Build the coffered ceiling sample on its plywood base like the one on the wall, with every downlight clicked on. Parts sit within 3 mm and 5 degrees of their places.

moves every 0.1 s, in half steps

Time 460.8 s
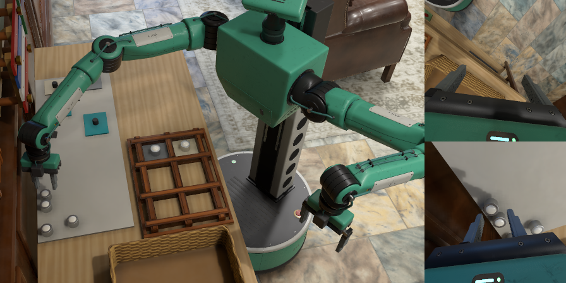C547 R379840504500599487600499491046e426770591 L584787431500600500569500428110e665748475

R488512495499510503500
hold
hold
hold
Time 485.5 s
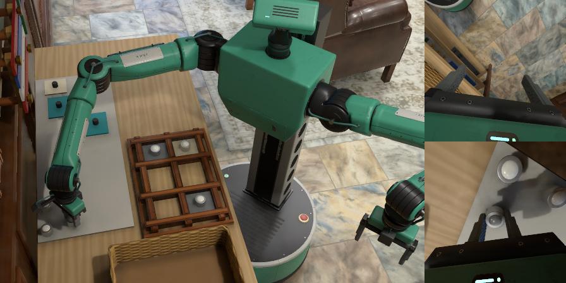C547 R404849479499600501424499565034e418772568 L621787421500600500583500444110e691748481

R500452513
R500446527
R502454560
R501468590
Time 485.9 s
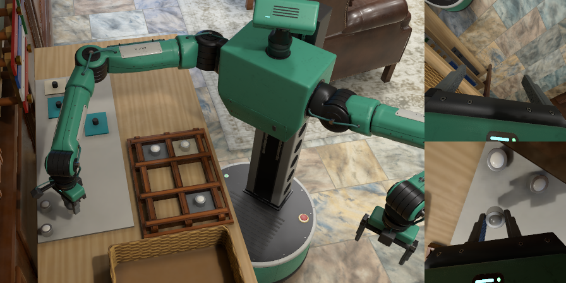C547 R404839487499600501424499565034e415766575 L621787421500600500583500444110e691748481

R502482611
R504490616
R504496618
R502496619
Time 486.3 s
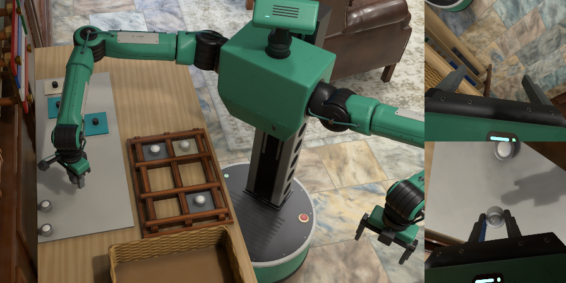C547 R405837510499600500424499565034e410765599 L621787421500600500583500444110e691748481

R502496619
R504496618e506502611
R504496618
R504496618
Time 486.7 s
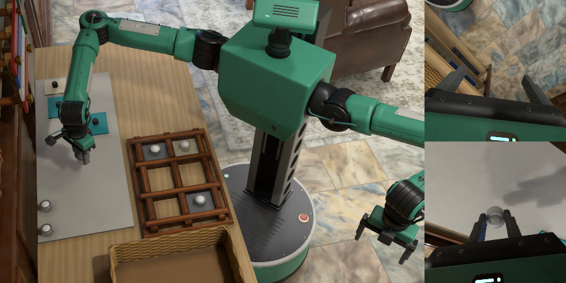C547 R405837535499600500424499565034e411766624 L621787421500600500583500444110e691748481

R502496619
R504494616
R504496616
R504496616
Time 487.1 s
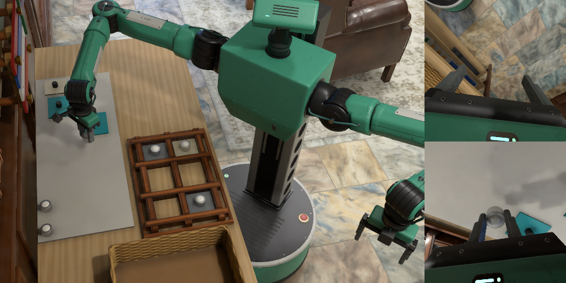C547 R405836559499600500424499565034e418771648 L621787421500600500583500444110e691748480

R504496616
R504498616
R504504610e565532586
R503514596e562534575
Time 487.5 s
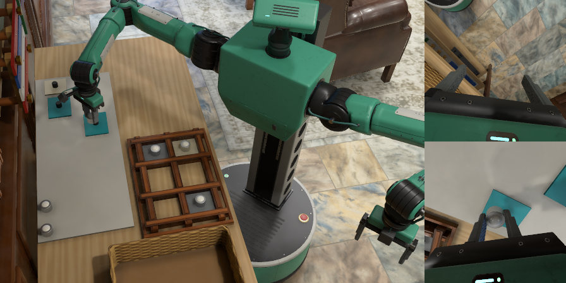C547 R406836583499600500424499565034e431777669 L621787421500600500583500444110e691748480

R502522566e542520545
R501526537e522506522
R500518515
hold
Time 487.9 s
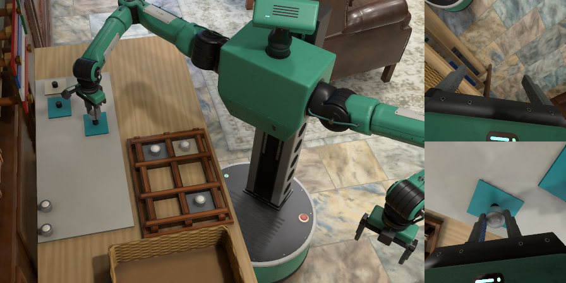C547 R406841590500600501424499565034e437780676 L621787421500600500583500444110e691748480

R503498501
hold
hold
R501502502
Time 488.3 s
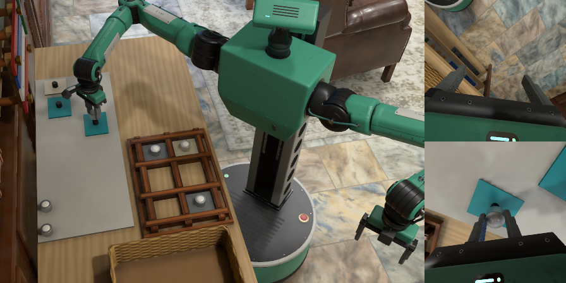C547 R406841590500600501424499565034e437780677 L621787421500600500583500444110e691748480

R503506501499500498500
R503514501
R502520499
R500522500
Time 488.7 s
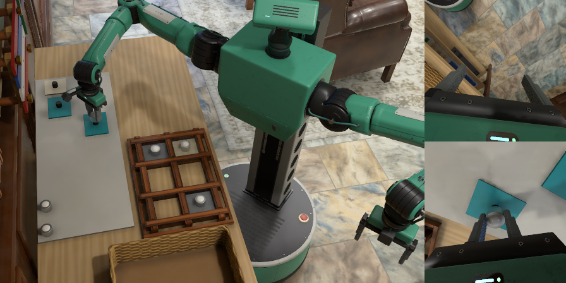C547 R406844590501600501424500565034e437780676 L621787421500600500583500444110e691748480

R501518502
R501516502
R501518502
R503526501
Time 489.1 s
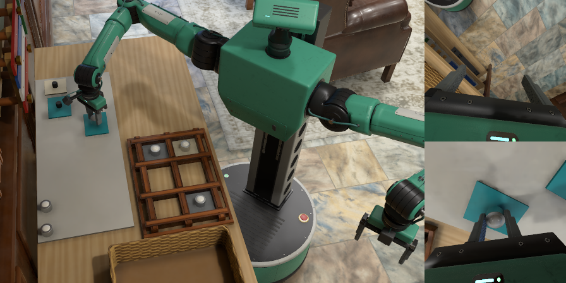C547 R406848590500600501424500565034e437779676 L621787421500600500583500444110e691748480

R503532501
R503530501
R501536502
hold
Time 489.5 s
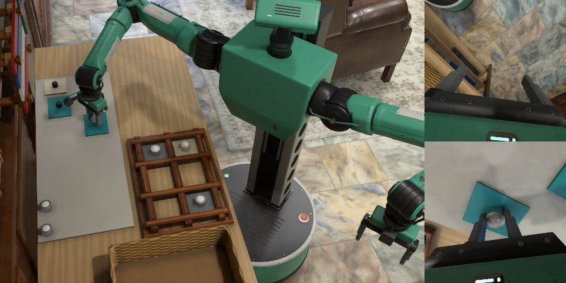C547 R406849590499600501424499565034e436778675 L622787421499600500583501444110e691748480

R501534504
R501516504
R501496504
R503474503e506508505
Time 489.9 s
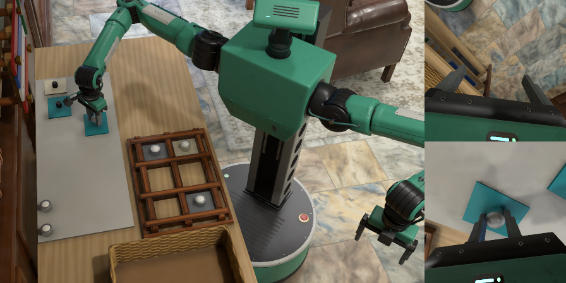C547 R406849590500600501424500565034e436779676 L621787421500600500583500444110e691748480

R503454501e506510506
R503452501
R503464503
R501480502
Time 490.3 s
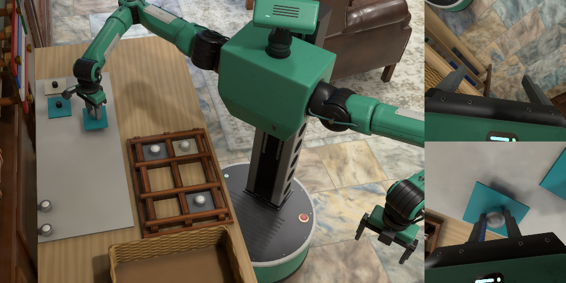C547 R406840590500600501424500565034e437780677 L621787421500600500583500444110e691748480

hold
hold
hold
R510486497
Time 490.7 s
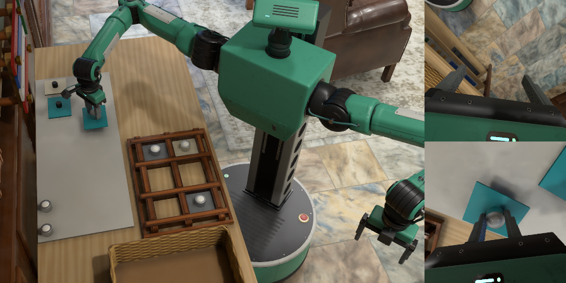C547 R406840590501600501424500565034e437780677 L621787421500600500583500444110e691748480

R520472490
R543470471
R568476455502500499500
R585486445504500499500
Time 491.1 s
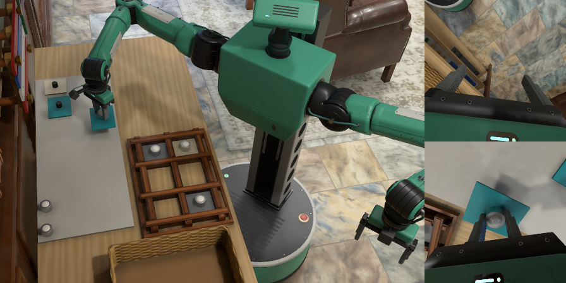C547 R417835583500600502424499565034e435779674 L621787421500600500583500444110e691748480

R592494439
R596498438501500497500
R596498438501500497500
R598498437501500497500
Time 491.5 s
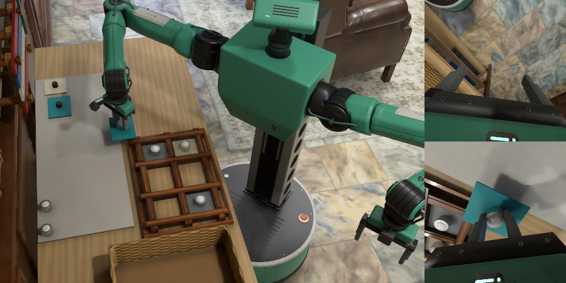C547 R437834570501600503424499565034e426775662 L621787421500600500583500444110e691748480

R597498436501500497500e446472404
R598498437501500497500e447466393
R596498438501500497500e451466379
R594500439501500497500e458470369
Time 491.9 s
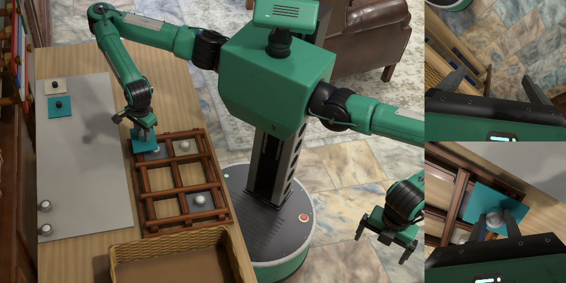C547 R457834556502600505424499565034e415768639 L621787421500600500583500444110e691748480

R596500438501500497500e467472355
R596498438501500497500e479474347
R595498436501500497500e490478344
R595498436501500497500e501482344
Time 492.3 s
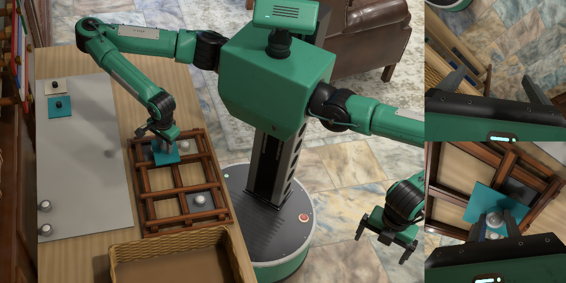C547 R477834543503600507424498565034e410763608 L621787421500600500583500444110e691748481

R594498439501500497500e514486346
R588500440501500497500e524488358
R581502445
R563506459501500497500
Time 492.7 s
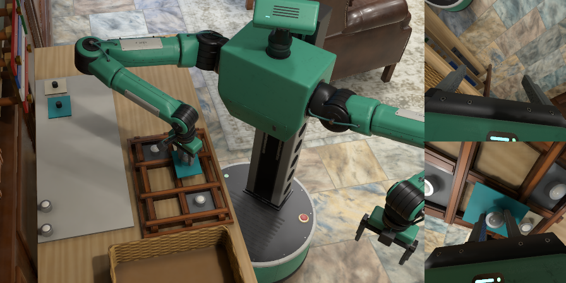C547 R495835531504600508424498565034e415760578 L621787421500600500583500444110e691748481

R540506475
R518504490
hold
hold
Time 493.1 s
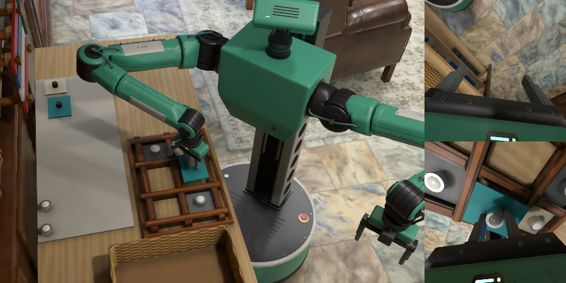C547 R499836529505600508424498565034e418761570 L621787421500600500583500444110e691748481

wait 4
R499498503
hold
hold
R498510501498500501500
R498520501
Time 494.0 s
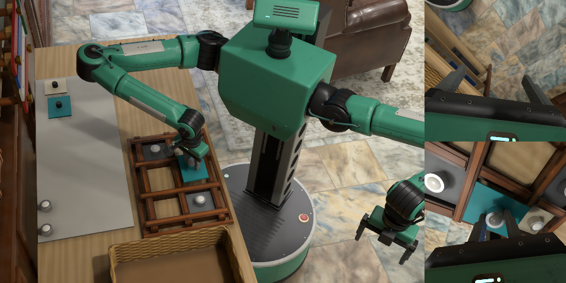C547 R498837529505600508424499565034e418761570 L621787421500600500583500444110e691748481

R499522503
R499516503
R498510501
R497506499498500501500
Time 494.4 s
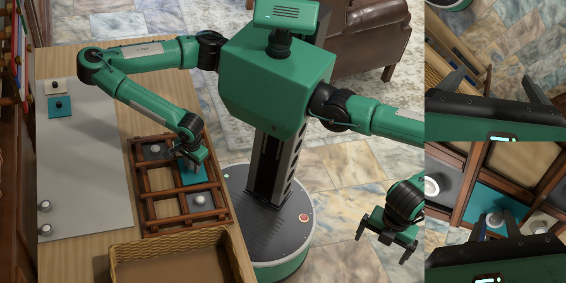C547 R498841529505600508424499565034e417764570 L621787421500600500583500444110e691748481

R497508499497500503500
R501510502494500506500
R501516504490500509500
R499520504490500507500
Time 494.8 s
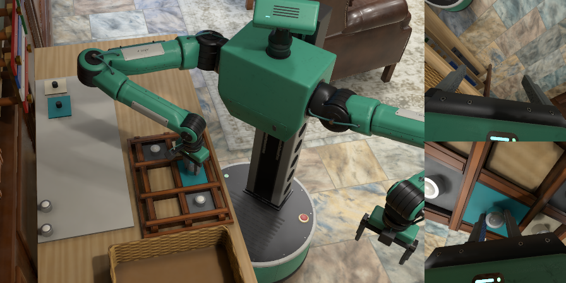C547 R498843528501600503424498565034e418765568 L621787421500600500583500444110e691748481

R500518506493500504500
R499514504e503504495
R501510502
R501508502
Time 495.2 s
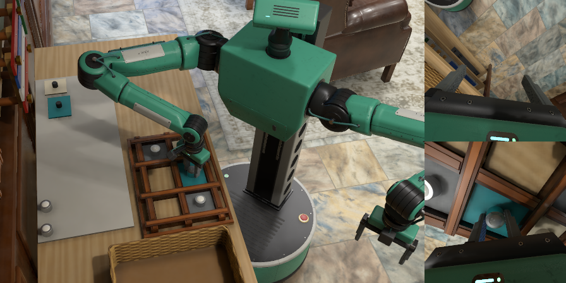C547 R498847529499600500424499565034e418766567 L621787421500600500583500444110e691748481

hold
hold
R499502503500500500512
hold
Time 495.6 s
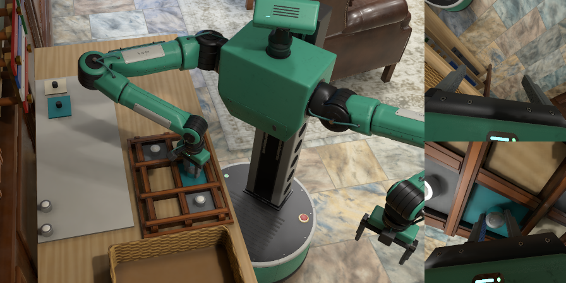C547 R498847529499600500424499565045e418766567 L621787421500600500583500444110e691748481

hold
hold
R501496504
R501482504
R499464503
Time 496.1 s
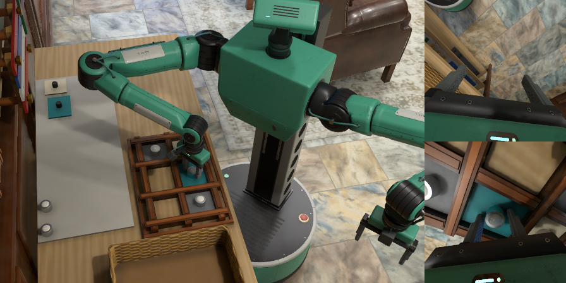C547 R498846529499600500424499565046e418766567 L621787421500600500583500444110e691748481

R489450499500496500500
R477448495500490500500
R450458489502480499500
R425472482504470499500e479482566
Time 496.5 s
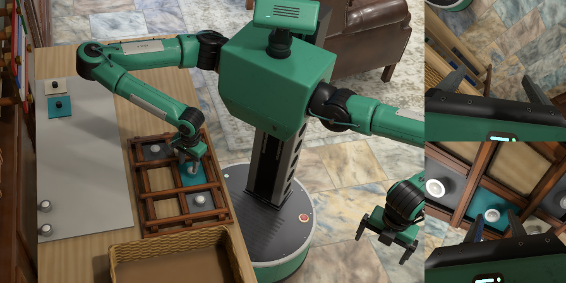C547 R493836527499600501419498559046e416760573 L621787421500600500583500444110e691748481

R408488475503464497500e481494567
R403498472501462497500e481504565
R399502473502460499500e487508552
R400502475502460499500
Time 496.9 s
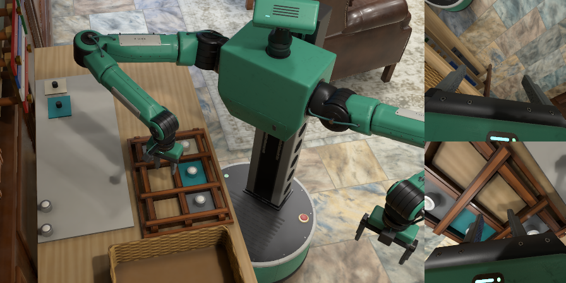C547 R473835521500600503406499535046e412760587 L621787421500600500583500444110e691748481

R399502473502458499500
R399502473502458499500
R401502473504460501500
R399502473504460501500
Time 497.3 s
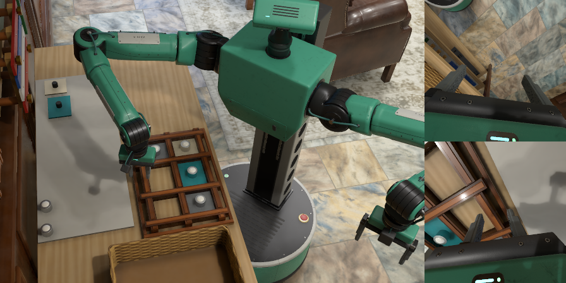C547 R452836515500600505400500506046e411762593 L621787421500600500583500444110e691748481

R401502473503460501500e500500500
R399502473503460501500
R399500473503458501500
R399502473503458501500
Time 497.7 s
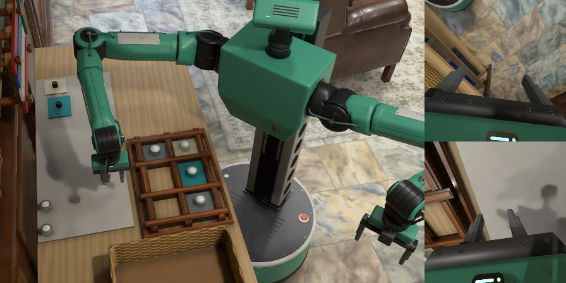C547 R431837509498600508403500477046e411763593 L621787421500600500583500444110e691748481

R399502471503460501500
R399502471503460501500
R399502473501458502500
R401502473501458504500e506502467
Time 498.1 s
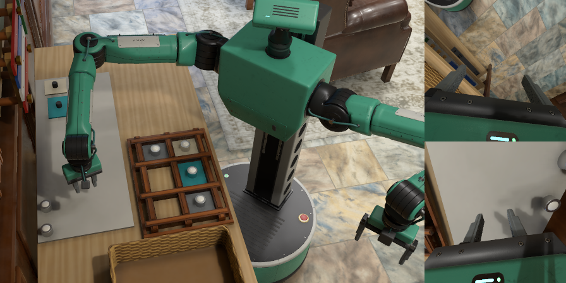C547 R410838502496600509414501450046e412765589 L621787421500600500583500444110e691748481

R400500471501460504500
R400500471503460503500
R403506472503462503500
R414512475501464504500
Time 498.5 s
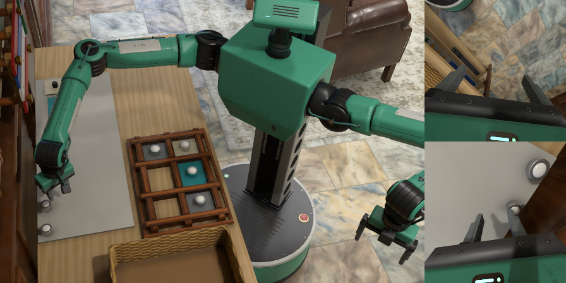C547 R389838496492599510431501428046e413766580 L621787421500600500583500444110e691748481

R438516482499474504500
R463518489499484503500
R484512495501492502500
hold
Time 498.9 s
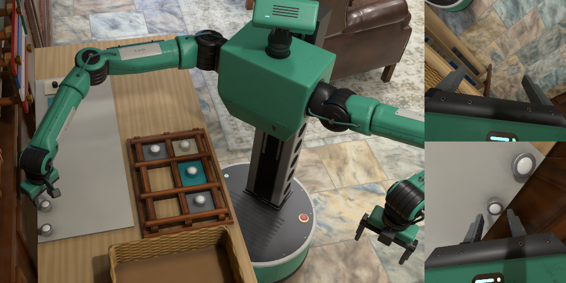C547 R379842493489599509442501419046e415769575 L621787421500600500583500444110e691748481

hold
hold
hold
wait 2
R503498501
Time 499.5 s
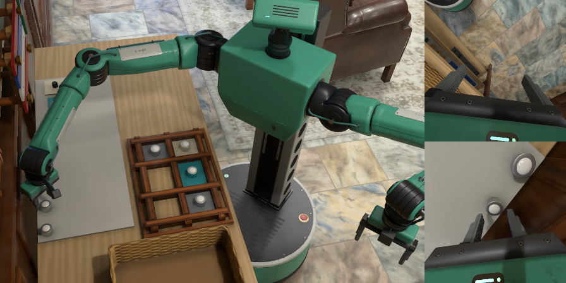C547 R380842493489599509442501419046e415769575 L621787421500600500583500444110e691748481

hold
hold
hold
R503504501499500498500
R503510501
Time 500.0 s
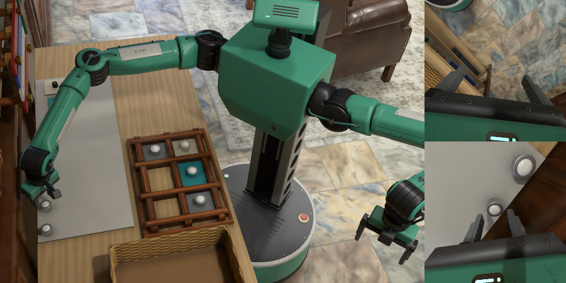C547 R380843492490599509442501419046e415769575 L621787421500600500583500444110e691748481

R503516501
R501520502
R501522504
R501524504
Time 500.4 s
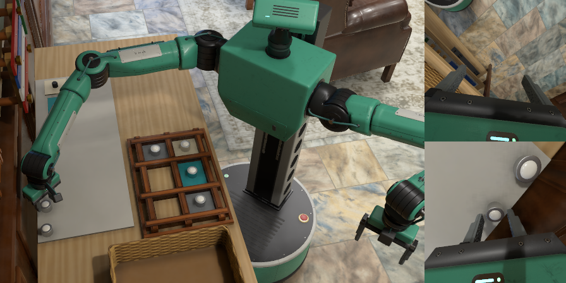C547 R380847492490599509442501419046e415771574 L621787421500600500583500444110e691748481

R501520502498500501500
R501518502
R499510503
R501504502
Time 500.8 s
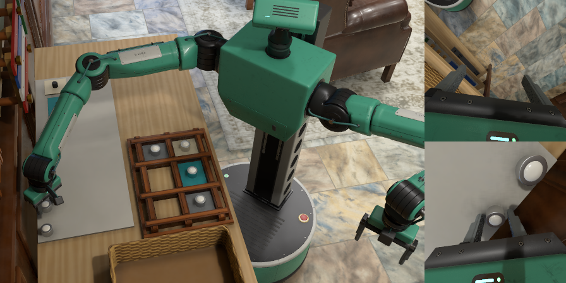C547 R380851492489599508442500419046e415773574 L621787421500600500583500444110e691748481

R501500502
R501500502500500500460
R499498503500500500460
R501498502500500500464
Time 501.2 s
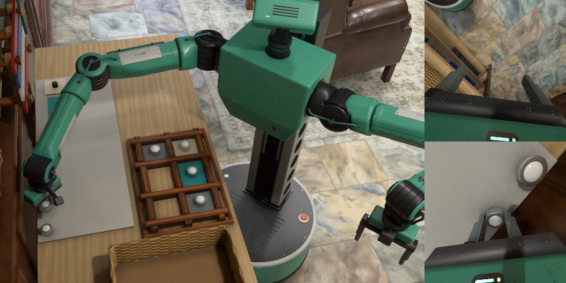C547 R380851492489599508442500419035e415774574 L621787421500600500583500444110e691748481

hold
R501494502
R501480502
R499464504
R499452515
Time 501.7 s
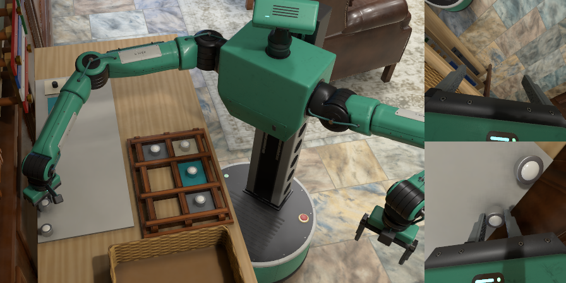C547 R380847492489599508442500419035e415772575 L621787421500600500583500444110e691748481

R498450528
R494458559500502500500
R488470588499504498500e481480579
R484484608499506498500e482484596
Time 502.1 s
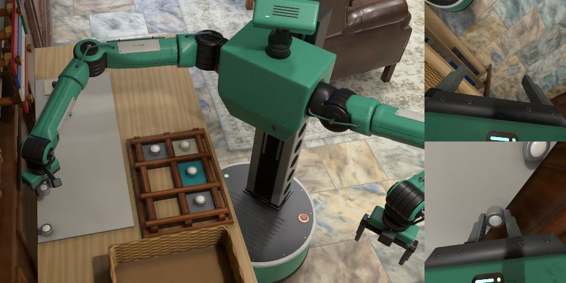C547 R379839503489599508441500419035e412767587 L621787421500600500583500444110e691748481

R484494614499506498500
R485500618502506499500
R485498616502506499500
R485498616500506500500
